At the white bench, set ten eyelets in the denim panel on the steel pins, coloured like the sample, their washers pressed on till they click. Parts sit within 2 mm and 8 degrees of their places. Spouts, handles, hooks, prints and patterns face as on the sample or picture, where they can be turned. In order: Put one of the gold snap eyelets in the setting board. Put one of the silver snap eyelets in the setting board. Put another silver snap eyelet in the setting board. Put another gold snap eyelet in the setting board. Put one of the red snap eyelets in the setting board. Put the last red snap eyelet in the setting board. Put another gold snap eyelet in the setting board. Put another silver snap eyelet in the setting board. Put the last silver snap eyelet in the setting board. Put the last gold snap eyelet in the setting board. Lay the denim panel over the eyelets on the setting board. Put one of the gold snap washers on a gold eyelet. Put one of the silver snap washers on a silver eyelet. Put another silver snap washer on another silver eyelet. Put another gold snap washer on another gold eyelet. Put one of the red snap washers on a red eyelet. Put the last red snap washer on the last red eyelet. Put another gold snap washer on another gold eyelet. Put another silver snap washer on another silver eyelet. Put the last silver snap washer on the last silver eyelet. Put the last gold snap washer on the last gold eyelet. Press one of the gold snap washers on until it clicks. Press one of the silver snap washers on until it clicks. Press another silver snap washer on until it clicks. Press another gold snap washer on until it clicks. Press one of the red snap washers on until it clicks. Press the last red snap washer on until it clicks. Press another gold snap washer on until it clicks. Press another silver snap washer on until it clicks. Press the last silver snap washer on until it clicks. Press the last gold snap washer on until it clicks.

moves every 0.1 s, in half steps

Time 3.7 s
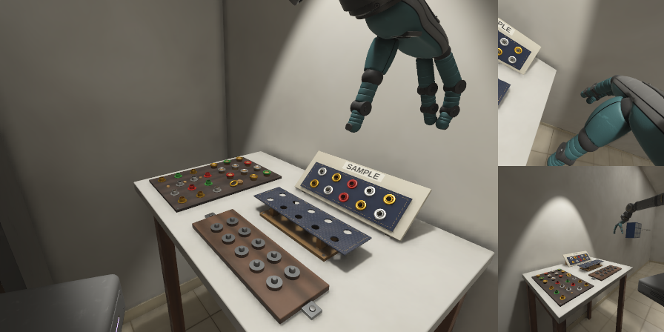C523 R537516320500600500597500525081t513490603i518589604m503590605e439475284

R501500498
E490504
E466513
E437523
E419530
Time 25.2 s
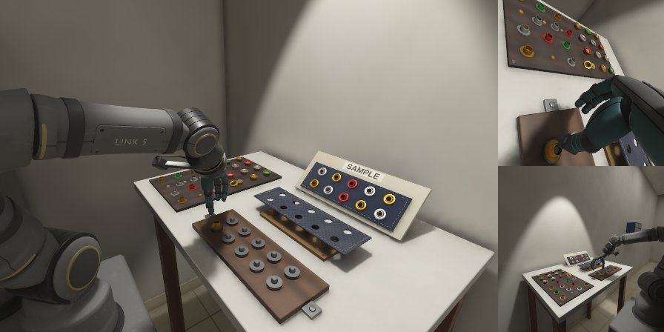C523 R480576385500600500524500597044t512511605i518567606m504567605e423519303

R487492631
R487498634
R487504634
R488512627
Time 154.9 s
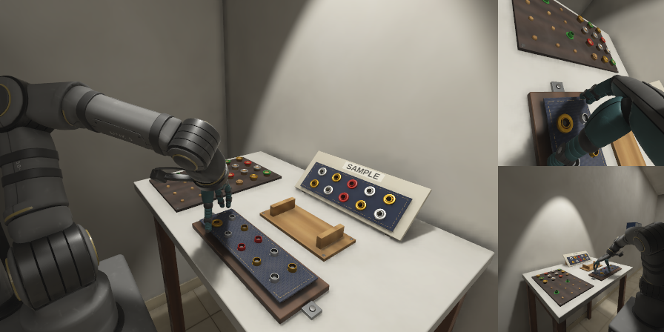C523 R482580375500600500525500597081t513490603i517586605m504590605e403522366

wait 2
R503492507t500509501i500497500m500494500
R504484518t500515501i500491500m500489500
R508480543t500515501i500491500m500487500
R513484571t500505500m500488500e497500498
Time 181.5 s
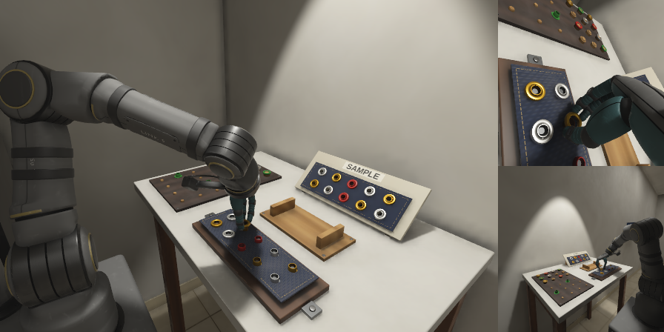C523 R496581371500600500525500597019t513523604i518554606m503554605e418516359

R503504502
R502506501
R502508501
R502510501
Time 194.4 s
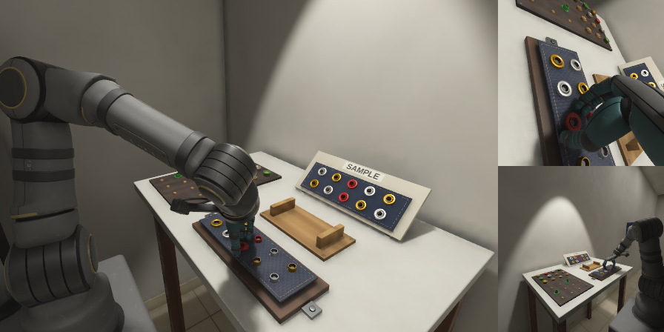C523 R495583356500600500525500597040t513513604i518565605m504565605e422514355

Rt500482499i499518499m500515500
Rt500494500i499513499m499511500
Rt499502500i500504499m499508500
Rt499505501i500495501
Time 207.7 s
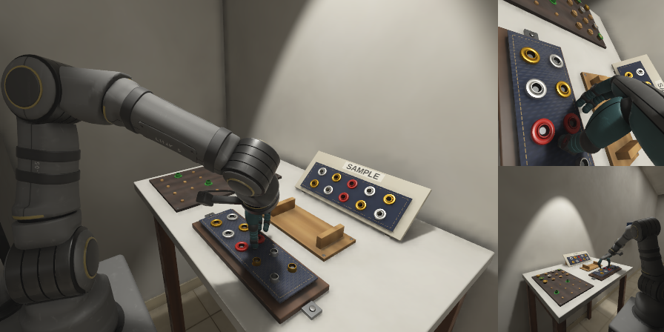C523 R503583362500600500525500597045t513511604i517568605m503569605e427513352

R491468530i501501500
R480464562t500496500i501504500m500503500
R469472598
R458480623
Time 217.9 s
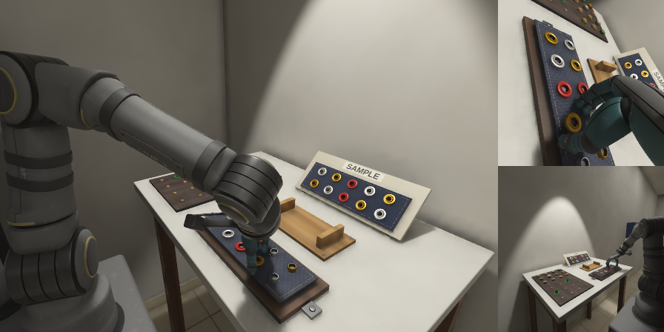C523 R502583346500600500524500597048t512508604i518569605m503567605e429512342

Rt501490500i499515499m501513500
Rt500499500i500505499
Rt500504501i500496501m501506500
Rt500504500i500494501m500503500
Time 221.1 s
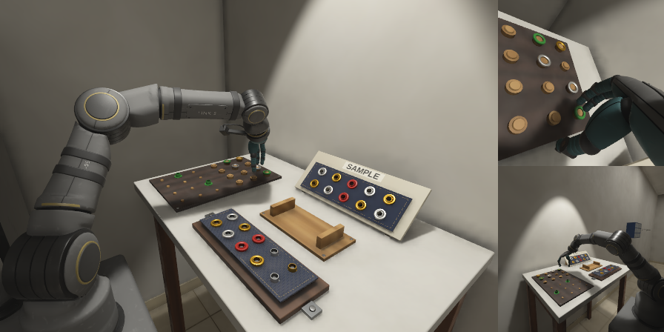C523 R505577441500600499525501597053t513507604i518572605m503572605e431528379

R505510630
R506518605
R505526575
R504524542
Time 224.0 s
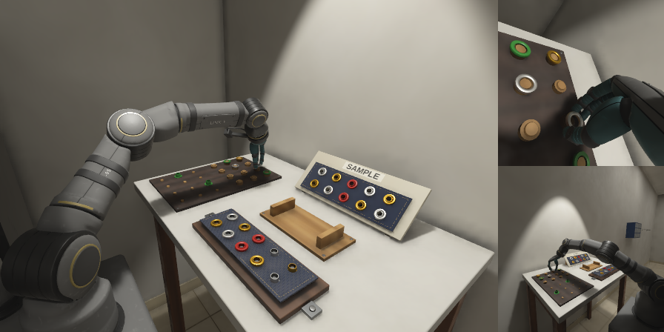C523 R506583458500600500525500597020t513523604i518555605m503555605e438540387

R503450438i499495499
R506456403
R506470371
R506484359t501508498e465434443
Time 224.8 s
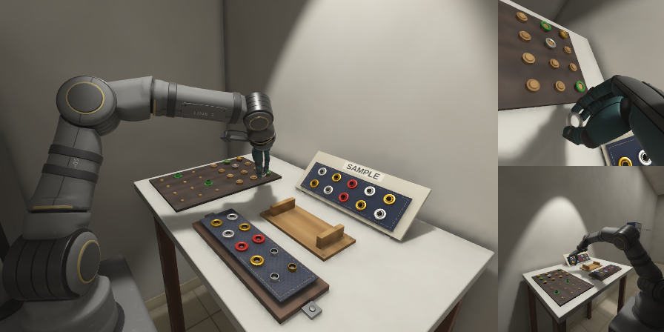C523 R507576419500600501525499597019t513523604i518554605m503554605e430523372

R507500350e494460429
R506500351e497464429
R506500351e499468430
R507500353e501474434
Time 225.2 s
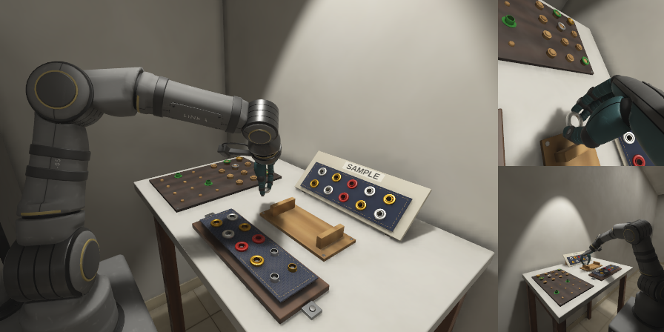C523 R508576395500600501525499597019t513523604i518554605m503554605e428516360

R507500353e504480439
R509500351e506484443
R506500351e511488447
R506502354
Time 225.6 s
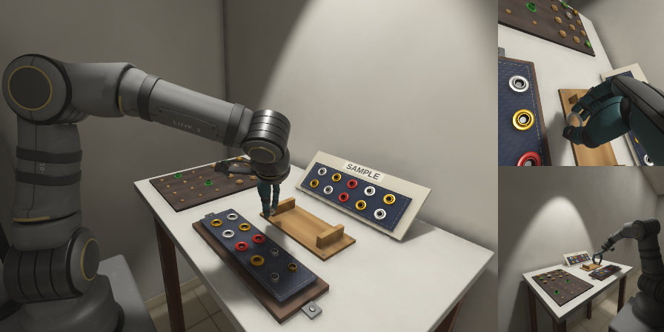C523 R509576372500600501525499597019t513523604i518554605m503554605e429513350

R507508364
R505514380e518494441
R504520412e517498466
R503526448e516502494
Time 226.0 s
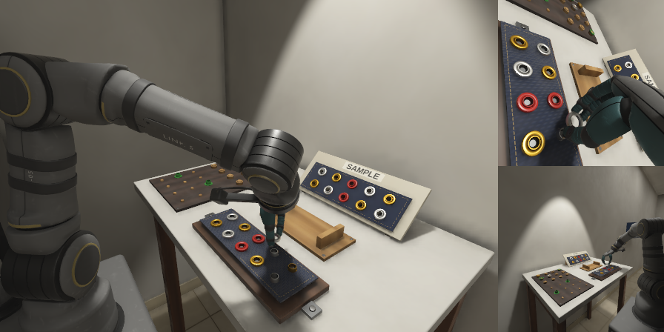C523 R510579353500600501525499597019t513523604i518554605m503554605e432512341

R502522477
hold
hold
hold
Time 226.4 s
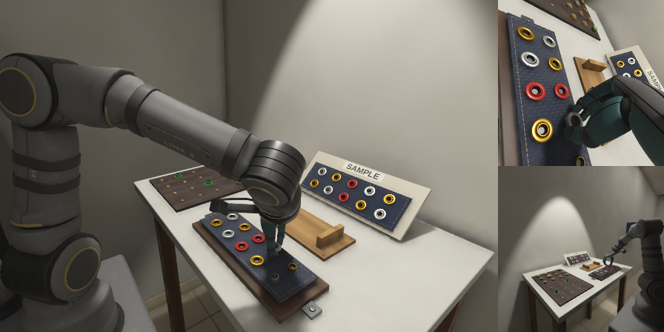C523 R510581351500600500525500597019t513523604i518554605m503554605e433512342

hold
hold
hold
R502500501
hold
R500500503
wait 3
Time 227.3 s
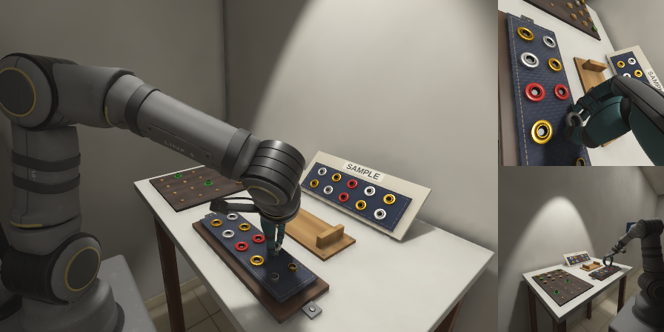C523 R510581352500600500525500597019t513523604i518554605m503554605e433512342

hold
R501504498
R501508498
R501510498
R503512500
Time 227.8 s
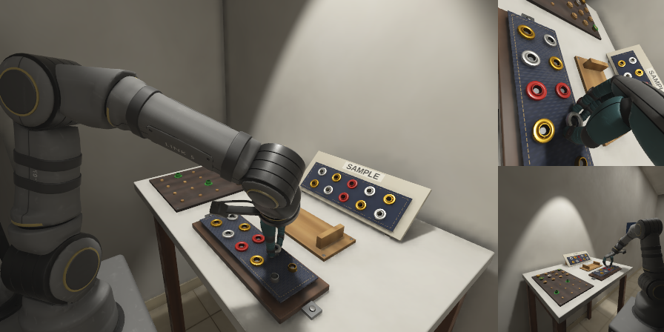C523 R510582352500600500525500597019t513523604i518554605m503554605e434512342

R503512500
R503510500
R500508500
R500504500
hold
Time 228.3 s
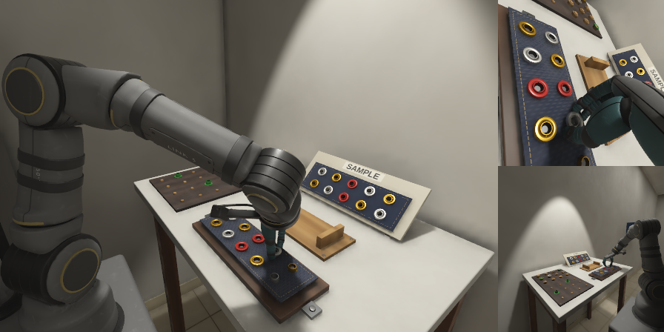C523 R510583352500600500525500597019t513523604i518554605m503554605e435513343

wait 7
Rt500505499i500497499m500498499
Rt500501500i500499500m500499500
Rt500499500i500501500m500501500
Rt500498500i500502500m500502500
Rt500497500i500503500m500503500
Rt500497500i500503500m500503500
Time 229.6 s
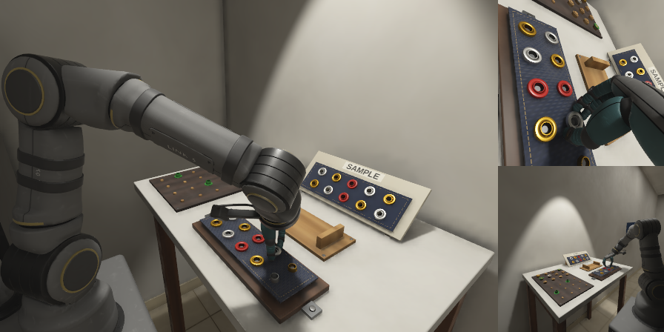C523 R510583352500600500525500597023t513521604i518556605m503556605e435513343

Rt500490500i500510500m500511500
Rt500483500i500518500m501518500
Rt500479499i499520499m501520499
Rt501482499i499517499m501516499
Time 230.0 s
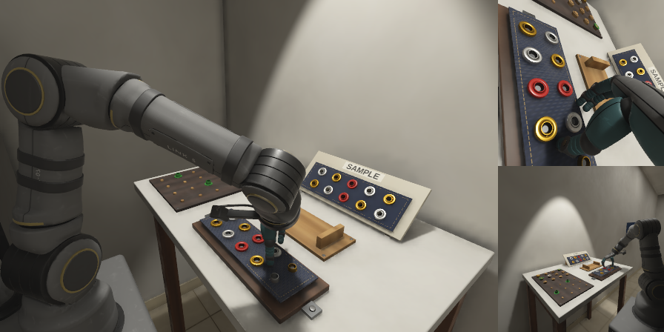C523 R510583352500600500525500597057t513505604i517573605m504575605e435513343

Rt501488499i499512499m500504500
Rt500498500i500502500m500497501
Rt500505501i501494501m500498501
Rt500511501i501489501m500498500
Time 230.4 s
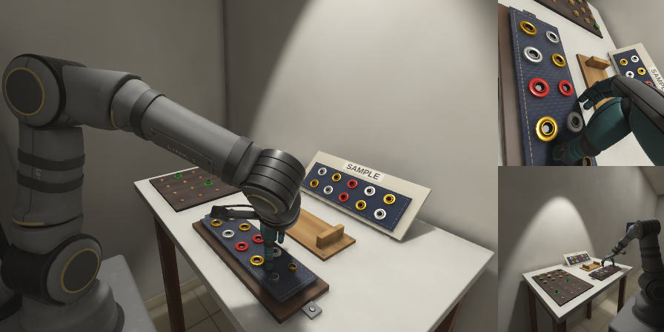C523 R510584352500600500525500597064t513500604i518576605m504576605e435513344

Rt500514501i500489501m500498500
hold
hold
Rt500507500
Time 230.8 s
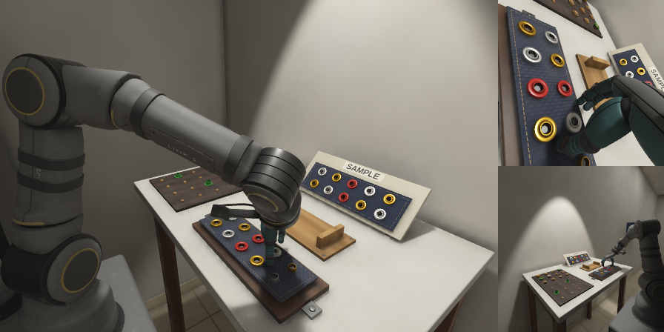C523 R510583352500600500525500597053t513508605i517573606m504574605e435513344

R500496500
R499484502
R497474515t500502500i500496500m500501500e482494484
R492468539t499495500i501501500m500499500e478496504
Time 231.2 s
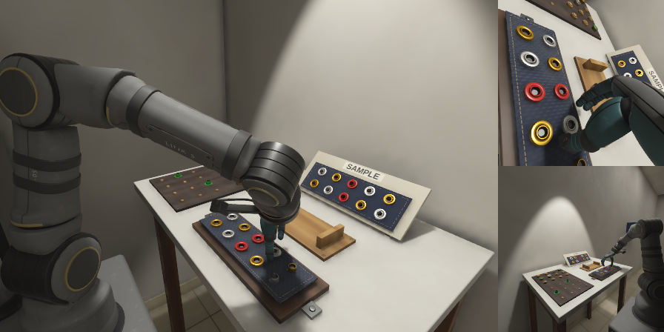C523 R510581353500600500525500597047t513512605i517569606m504574605e433512342

R486470564e474502540
R481476595
R475482617
R473490633
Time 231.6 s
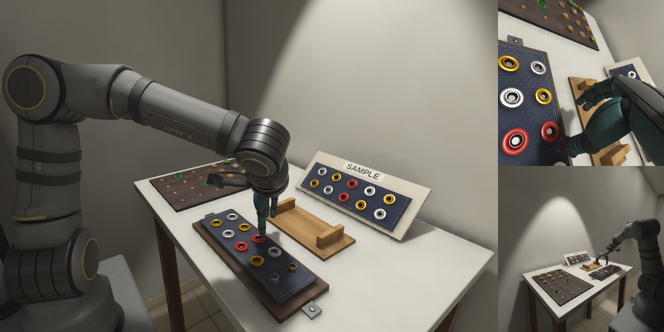C523 R507577368500600500525500597053t512507605i518572606m504573605e429513351

R471496639
R471500639
R471500639
R471500639
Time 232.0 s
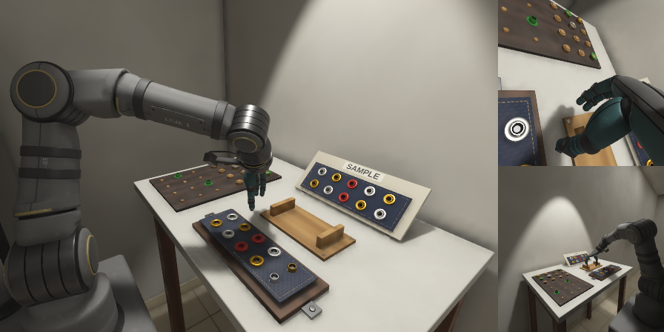C523 R502577390500600499525501597053t512507605i518572606m504573605e422516361

R471500639
R471500639
R471502639e484526546
R471502639e488530551
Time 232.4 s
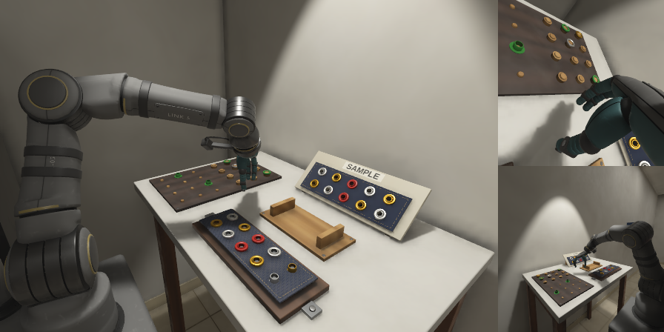C523 R497577413500600499525501597053t512507605i518572606m504573605e419520367

R471502639e491534553
R471500639e496538554
R470500638e500542554
R470502638e505546555
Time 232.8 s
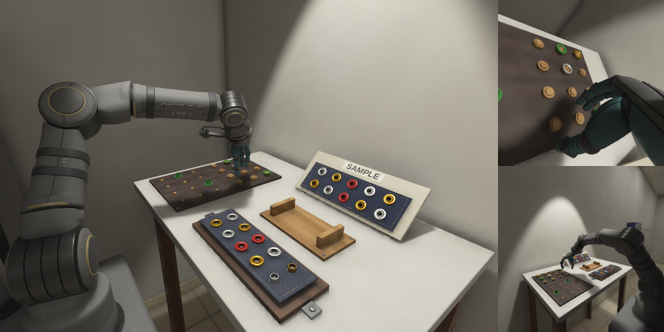C523 R492577436500600499525501597053t512507605i518572606m504573605e418526376

R471504637e510550554
R474506632e517552552
R476512618e522552548
R482520590
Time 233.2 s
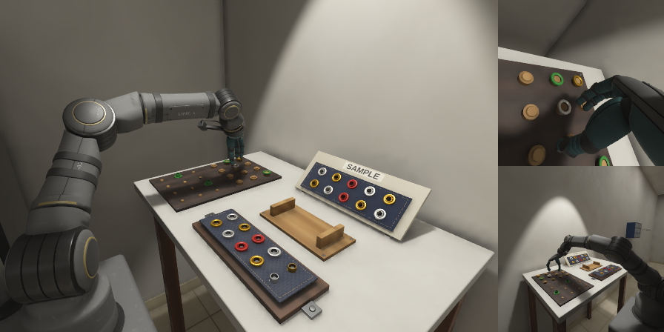C523 R488578457500600499525501597053t512507605i518572606m504573605e420534385

R488526561
R495520531
hold
R500504503500498500500
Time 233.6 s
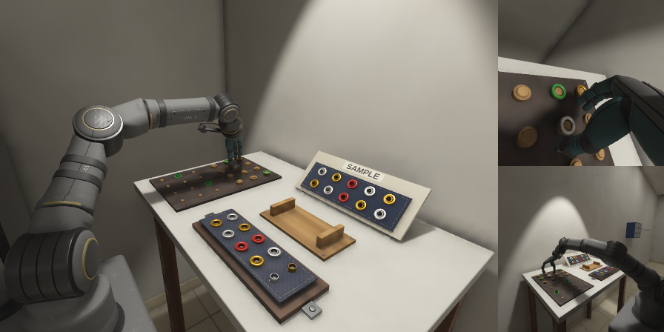C523 R486582462500600500525500597053t512507605i518572606m504573605e422538388

hold
hold
R502500497
R505510496t500505500i500495500m500494500
R508520496503502500500t500511500i500489500m500488500
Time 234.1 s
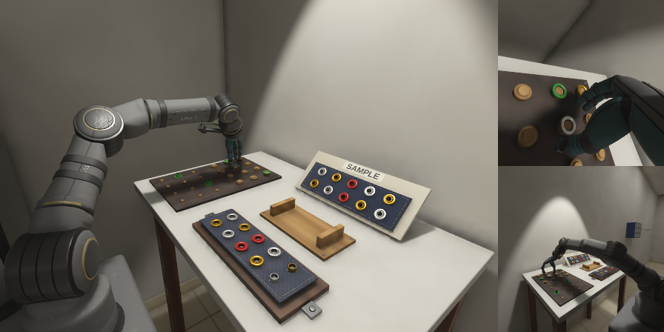C523 R487582462500600499524501597052t512508605i518571606m504572605e422538388

R508526496t500511500i500489500m500488500
R505524496t500511500i500488500m500488500
Rt500511500i500494500
R501508498t500504500i500493500m500495500
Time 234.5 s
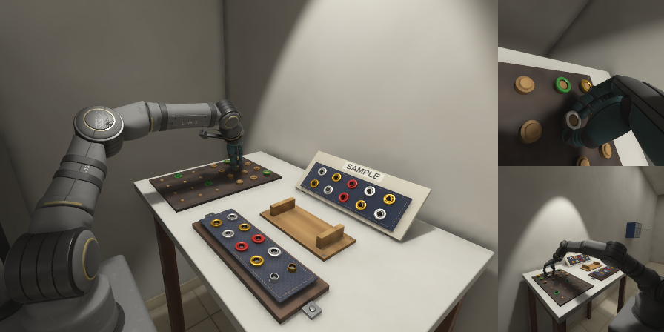C523 R487586462500600500525500597024t513521605i518558606m504557605e421539388

Rt500505500i500495500m500496500
Rt500503499i500496499m500499499
Rt501508497i500495498m500498499
R501498498t501510497i499495498
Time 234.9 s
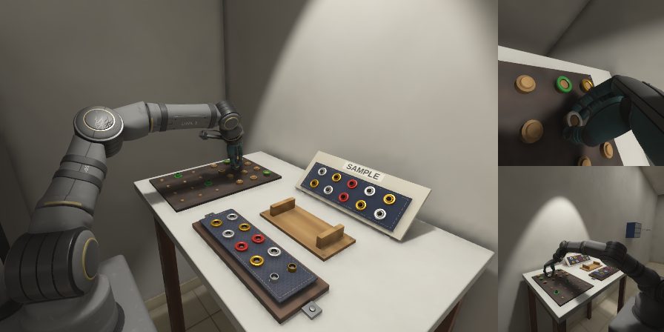C523 R487586462500600500525500597020t513523605i518555606m504555605e421539388

R503492500t501508498i499496499
R502482497i499495499m500497499
R504466491t500506499i500495499
R505452476
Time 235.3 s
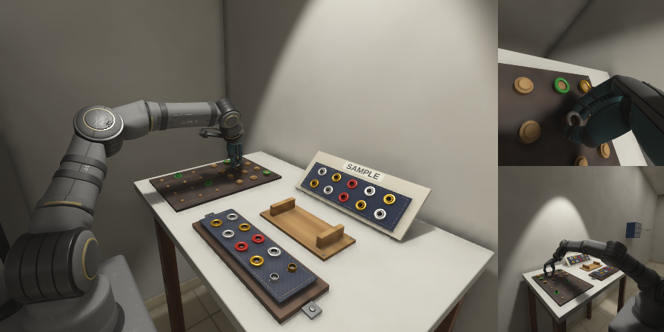C523 R487584462500600500525500597020t513523604i517555605m504555605e422538388

R509450443e489468475
R516456406e481454462
R523470376e476446451
R525484363t501508498e481444444
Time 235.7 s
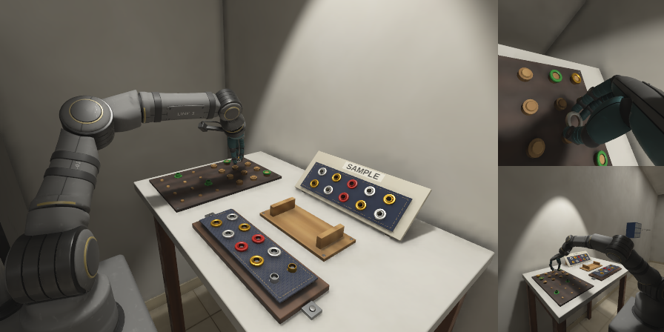C523 R490577450500600501525499597020t512523605i518555605m504555605e419532383

R526494358t501509498i500495499e486448441
R525498355t501510497i500494498e492452440
R525500355m500497499e496456440
R525500355e499460443
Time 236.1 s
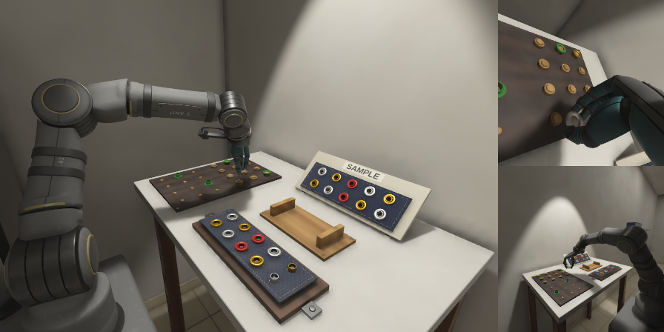C523 R493576427500600501525499597019t513524604i518555605m504555605e417523373

R525502355e504466446
R525502355e506472450
R525500355e510476455
R527500357e515480459
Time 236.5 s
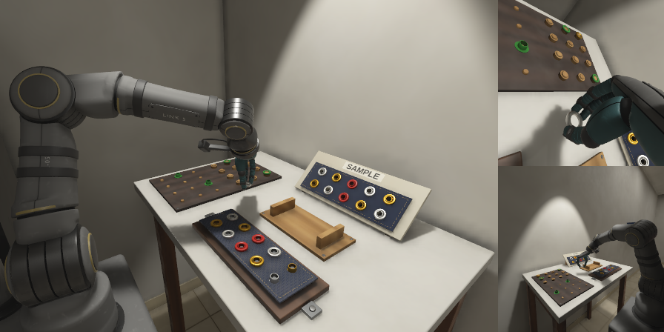C523 R497576404500600501525499597019t513524604i518555605m503555605e418518364

R527500357e520482462
R527500357
R525500355
R525500355
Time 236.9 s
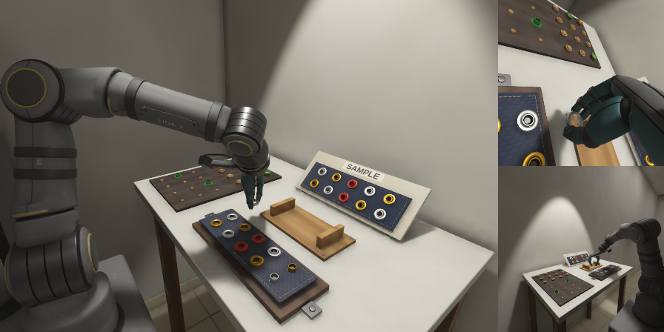C523 R501577381500600501525499597019t513524604i518555605m503555605e421515358

R524500357
R526500358
R526500358
R526504358
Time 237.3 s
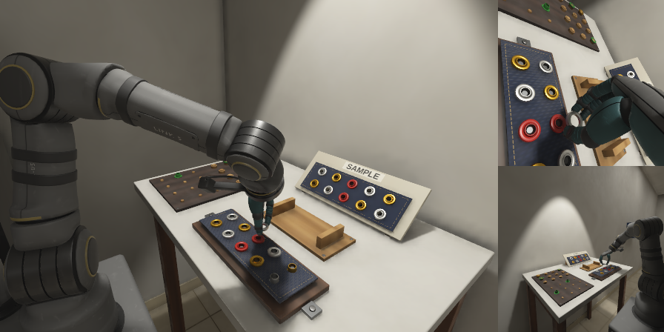C523 R505577358500600501525499597019t513524604i518555605m503555605e428512347

R523508369
R521514385
R516522420
R509526453
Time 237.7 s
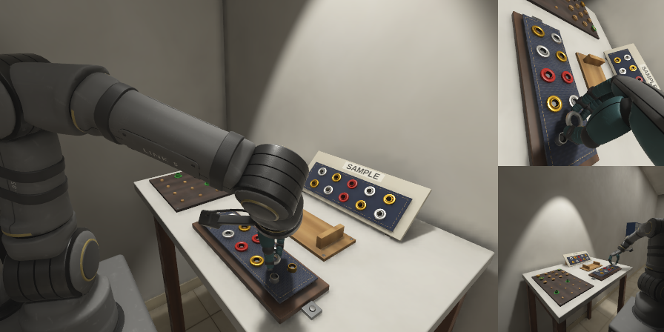C523 R509579339500600501525499597019t513524604i518555605m503555605e432512329

R505522479
hold
hold
hold
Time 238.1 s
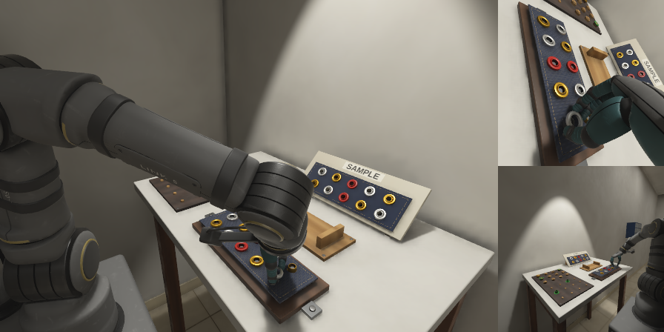C523 R509581336500600501525499597019t513524604i518555605m503555605e432513324

hold
R500502500
R499504502
R499508502
R499510502
R500510500
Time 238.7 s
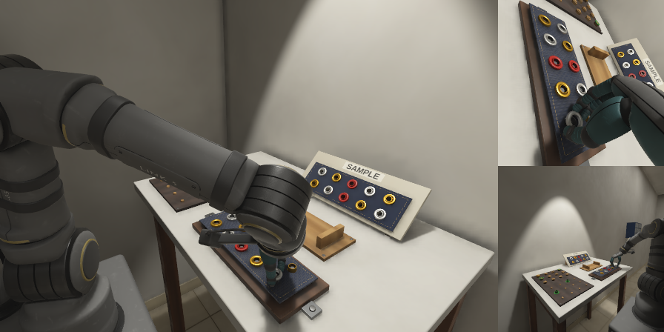C523 R509582336500600501525499597019t513524604i518555605m503555605e432513324

R501510498
hold
R502504501
hold
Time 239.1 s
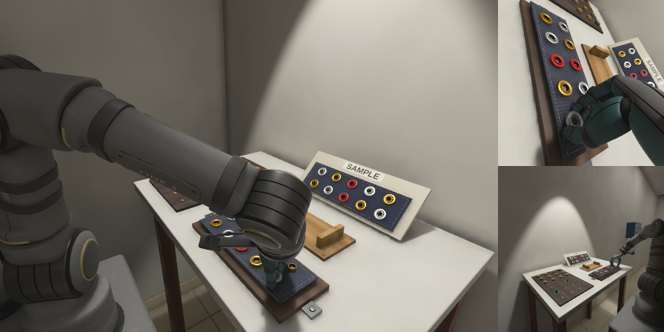C523 R509583336500600501525499597019t513524604i518555605m503555605e433513324

hold
Rt501507499i499495499
Rt500502500i500498500m500499500
Rt500499500i500501500m500501500
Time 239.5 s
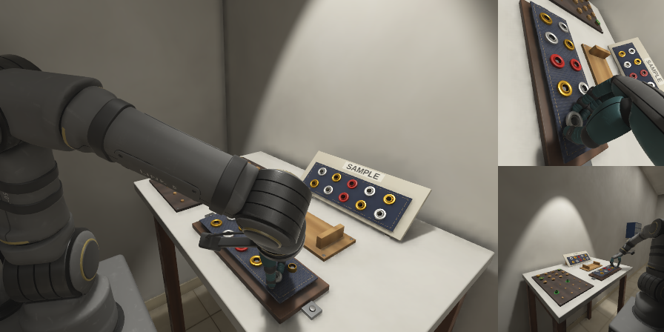C523 R509583336500600501525499597020t513523604i518555605m503555605e433513324

Rt500499500i500502500m500502500
Rt500498500i500502500m500502500
Rt500497500i500503500m500503500
Rt500493500i500506500m500506500
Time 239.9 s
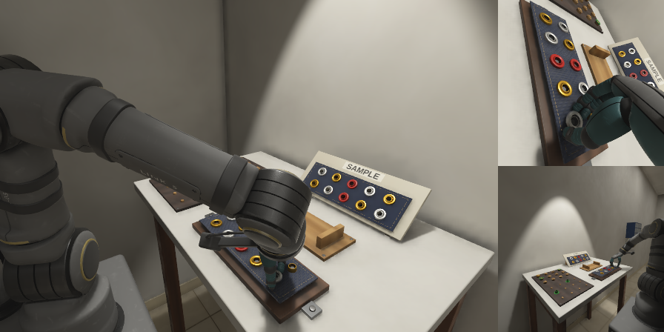C523 R509583336500600501525499597023t512522604i518557605m503557605e433513324

Rt500486500i500514500m500512500
Rt500480500i499519500m500517500
Rt501481499i499518499m500516499
Rt500491500i499513499m500512500
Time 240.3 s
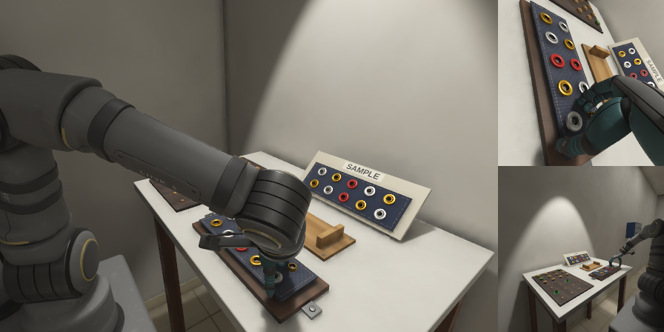C523 R509583336500600501525499597057t513504604i518574605m503572605e433513324

Rt500501500i500505499
Rt500505500i500496500m500504500
Rt500505500i500493501m500502500
hold
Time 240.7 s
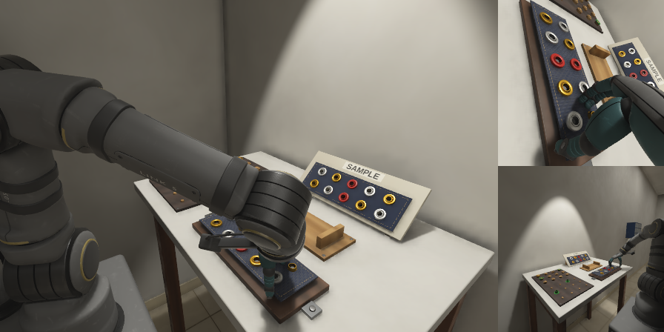C523 R509584336500600501525499597058t513506604i517575605m503577604e433513324

Rm500499501
Ri500497500m500498501
Rm500495501
R501500498
R500488500m500494500
R500476507m500494500
